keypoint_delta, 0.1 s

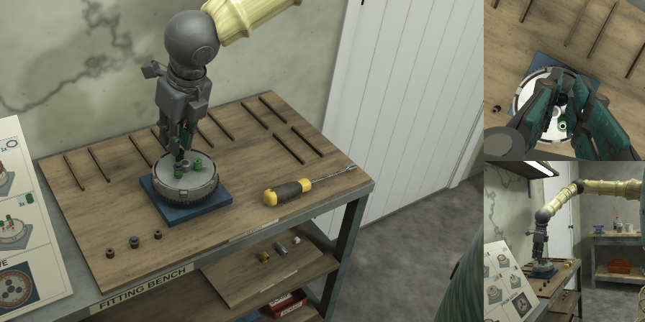R -85 617 778, -15 98 16, 74 0 67, 16. Base. Camera 747, 4 65 76, 100 -6 0

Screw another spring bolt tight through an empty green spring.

R505502506497500475476500492 B500500500
